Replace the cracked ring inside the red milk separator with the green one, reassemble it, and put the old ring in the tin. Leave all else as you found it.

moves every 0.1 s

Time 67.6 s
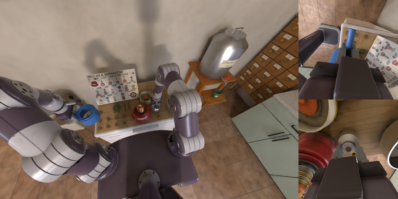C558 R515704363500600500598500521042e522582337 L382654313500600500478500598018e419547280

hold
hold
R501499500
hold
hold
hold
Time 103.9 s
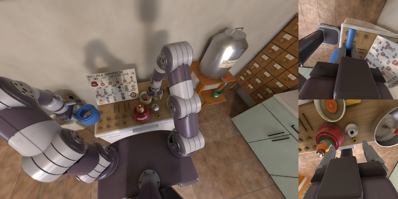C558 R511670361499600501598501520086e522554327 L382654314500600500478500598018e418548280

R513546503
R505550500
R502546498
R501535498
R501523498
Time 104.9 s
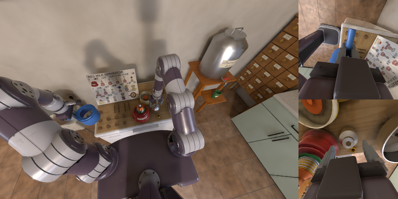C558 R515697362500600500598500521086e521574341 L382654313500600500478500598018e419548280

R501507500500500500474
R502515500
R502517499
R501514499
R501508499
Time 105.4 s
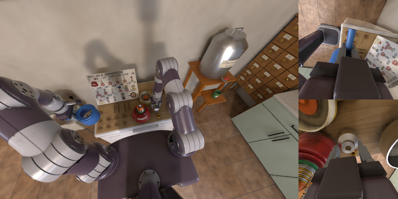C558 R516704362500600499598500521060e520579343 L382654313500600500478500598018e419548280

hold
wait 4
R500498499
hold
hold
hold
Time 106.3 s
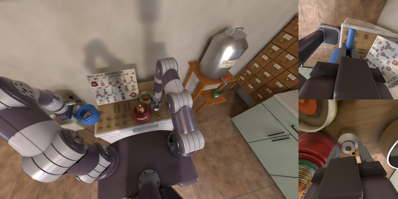C558 R516704362500600500598500521060e520580343 L382654313500600500478500598018e419548280

R501500499500500500460
R501500499500500500460
R501499499500500500460
R501499499500500500490
R501499499500500500490
R501499499500500500490
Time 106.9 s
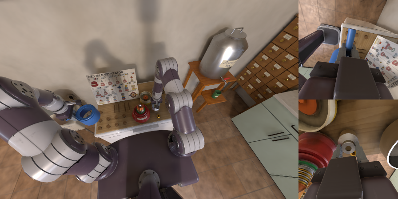C558 R516704362500600500598500521042e520580343 L382654313500600500478500598018e419548280

R500492499
R500479499
R497465498
R493454496
R488448494
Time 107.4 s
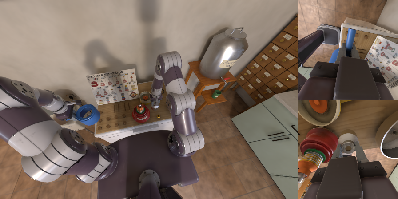C558 R513688361500600500598500521042e520569338 L382654313500600500478500598018e419548279

R486446493500500500500
R484447493
R484448493
R484448493
R484448492
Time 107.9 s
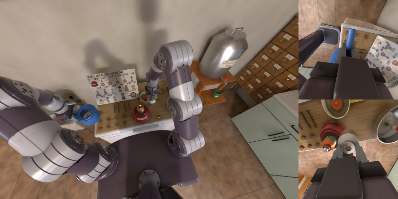C558 R505662358500600500598500521042e520550321 L382654313500600500478500598018e419548280

R483449491
R479449490
R473463487
R463484484
R461510483
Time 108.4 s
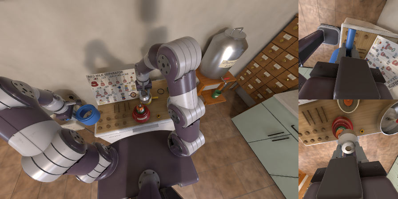C558 R490645352501600500598499521042e518542308 L382654314500600500478500598018e418548280

R466530485
R478542490
R491548494
R499545497
R502535498
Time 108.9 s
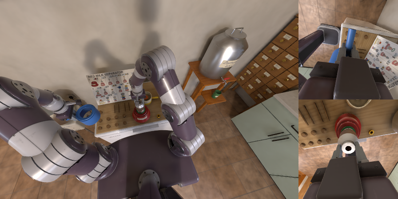C558 R482665349500600500598500521042e507552316 L383654314500600500478500598018e419548280

R502522499
hold
R501501499
hold
hold
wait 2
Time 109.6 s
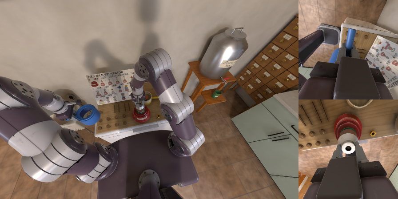C558 R482671349500600500598500521042e504555318 L382654314500600500478500598018e419548280

R501501499
R501503499
R501504500
R501504500
R502504499
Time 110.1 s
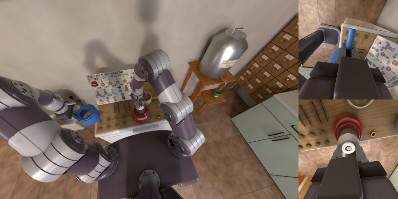C558 R482673349500600500598500521042e504557319 L382654314500600500478500598018e419548280

R502504498
R502505499
R501504499
R501504500
R501503500
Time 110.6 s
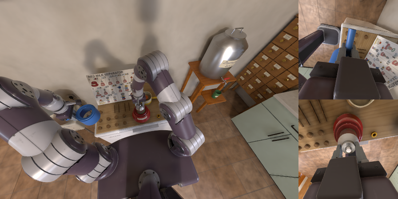C558 R482676349500600500598500521042e503559321 L382654314500600500478500598018e419548280

R501502500
R501499499
hold
hold
hold
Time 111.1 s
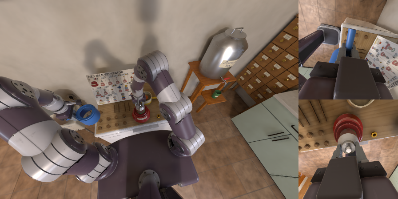C558 R482676349500600500598500521042e503559321 L382654314500600500478500598018e419548280

hold
hold
R501499500500500500510
hold
hold
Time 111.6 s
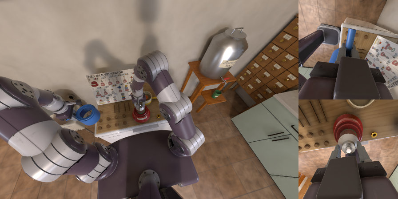C558 R482676349500600500598500521052e503559321 L382654314500600500478500598018e419548280

hold
R502495498
R502483499
R504471499500498500500
R510463498500493500500
R520466496500488500500
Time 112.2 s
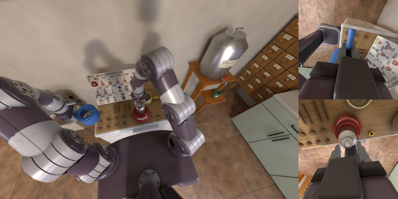C558 R484666349500600500597500525052e507552316 L383654313500600500478500598018e419548280

R536480495500485500500
R546500495500484500500
R547518495500483500500
R541530495500482499500
R533539495500483499500
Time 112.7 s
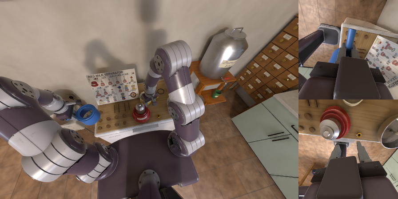C558 R503668347499600500585500552052e517549318 L382654314500600500478500598018e418548280

R527544496500484499500
R524547496500484500500
R523547496500484500500
R523547496501485500500
R523547496501485500500
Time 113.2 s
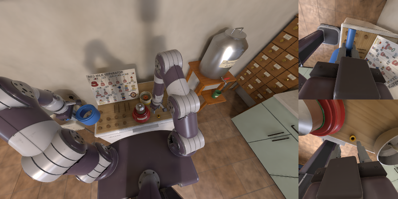C558 R515692345500600499567500574052e519566334 L382654314500600500478500598018e419548280

R521547496501486500500
R516544496500489500500
R510534497501493500500
R505523498
R502511498
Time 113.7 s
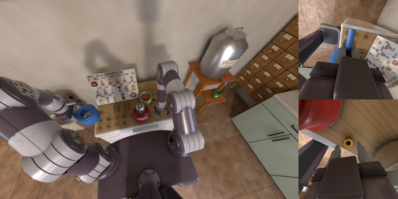C558 R522711344500600500554500584052e521585343 L382654313500600500478500598018e419548280

R501503499500500500500
hold
hold
R501507499
R501515499
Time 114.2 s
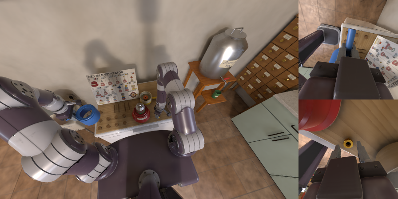C558 R522713344500600500554500584052e521587344 L382654314500600500478500598018e419548280

R501517498
R501514498
R501508499
hold
hold
hold
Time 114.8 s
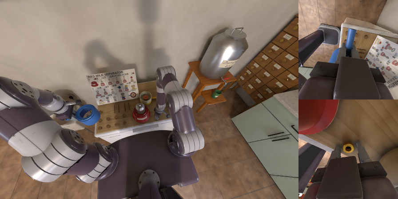C558 R522719344500600500554500584052e521593346 L382654313500600500478500598018e419548280

R500499499500500500460
R500499499500500500460
R501500499500500500460
R501500499500500500490
R501500499500500500490
R501500499500500500490
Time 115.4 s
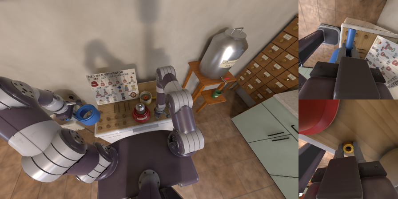C558 R522719344500600500554500584033e521593346 L382654314500600500478500598018e419548280

R500492499500499500500
R499479500500497500500
R495466501500489500500
R489460501500477500500
R485460500500468501500
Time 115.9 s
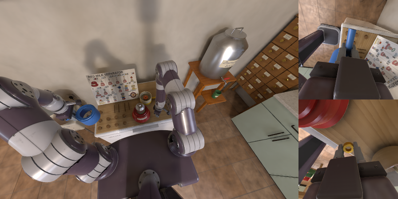C558 R519707344500600500539500592033e519581341 L382654313500600500478500598018e418548280

R483464501500464501500
R483468502499464500500
R484469502499464500500e493474479 Le500499500
R484469501500463500500
R483469500500463501500
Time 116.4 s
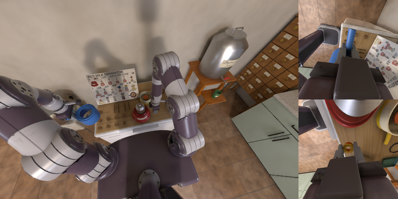C558 R511689345500600500476500597033e516564331 L382654313500600500478500598018e419547280

R483469501500464500500
R482469501499464500500
R482469502499464501500
R483469502499464501500
R483471501500464501500
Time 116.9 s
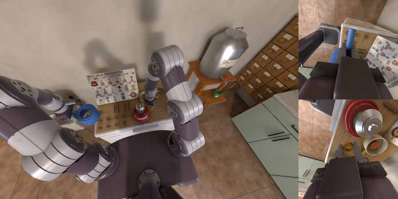C558 R501673346500600500421500562033e514553320 L382654314500600500478500598018e419547280

R482472501500464500500
R480474502500463500500
R478477503500464501500
R475486503499464501500
R471497503499464501500
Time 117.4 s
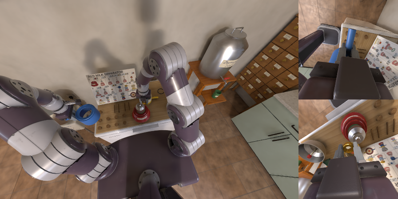C558 R490662348500600500400500501033e512549314 L382654314500600500478500598018e419547280

R474509502500471501500
R484518501501482501500
R494518500500492501500
R500510499
hold
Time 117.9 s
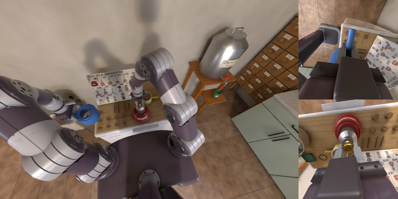C558 R482668349500600499404500471033e506554317 L383654314500600500478500598018e419547280

hold
hold
hold
hold
R501501498
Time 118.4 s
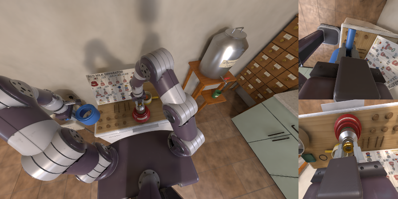C558 R482668349500600499404500471033e506554317 L382654314500600500478500598018e419547280

R502502497
R502504498
R502504499
R501504499
R501503499501500500500
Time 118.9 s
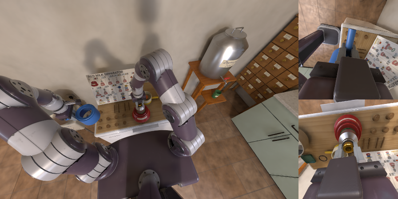C558 R482670348500600499404500471033e505555318 L382654314500600500478500598018e419547280

R501502499
R501499499
hold
hold
hold
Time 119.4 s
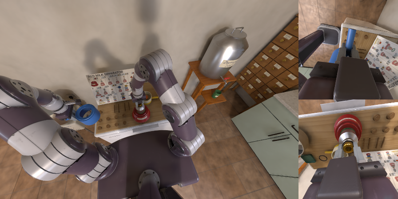C558 R482671348500600500404500471033e505555317 L382654314500600500478500598018e419547280

hold
hold
R501499499500523500500
R500499499500546500500
R500499499500555500500
R501499500500555500500
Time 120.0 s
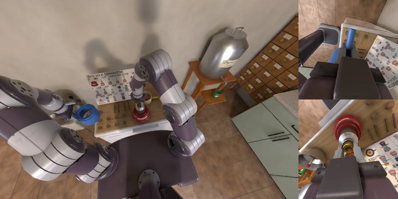C558 R482671348500600500405500532033e505556317 L382654314500600500478500598018e419547280

R501499500500556500500
R501499500500556499500
R501499500501556499500
R501499500501557499500
R501499500500556500500
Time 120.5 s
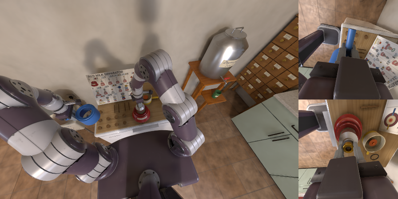C558 R482671349500600500478500597033e505556318 L382654314500600500478500598018e419547280

R501499500500556500500
R502499500500556500500
R502499500500557500500
R502499500500556500500
R502499499500556499500
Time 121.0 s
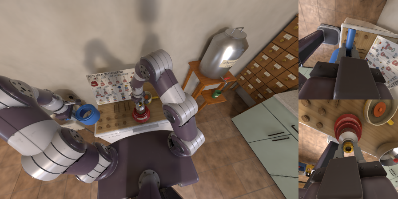C558 R482671349500600500570500571033e505556318 L382654314500600500478500598018e419547280

R502499499500556499500
R502499499500557500500
R502499499500557500500
R502499499500556500500
R502499499500557499500
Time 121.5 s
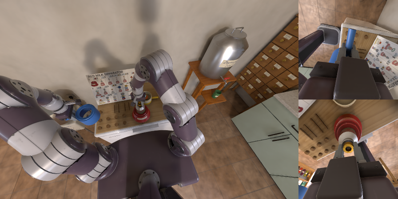C558 R482671349500600500597500476033e505556318 L382654314500600500478500598018e419547280

R502499499500556499500
R502499498500556500500
R502499498500556500500
R502499498500556500500
R501499498500556499500
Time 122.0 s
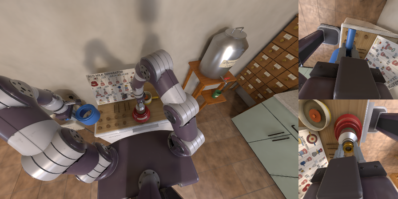C558 R483671349500600500532500405033e505556317 L382654314500600500478500598018e419547280

R501499498500556499500
R501499498500556500500
R501499498500557500500
R501499498500553500500
R501499498500534500500
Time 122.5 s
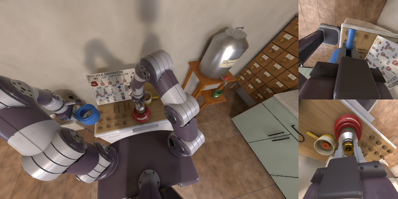C558 R482671349500600500440500420033e505556317 L382654314500600500478500598018e419547280

hold
R501499499
hold
R501499499500501500510
R501499499500501500509
hold
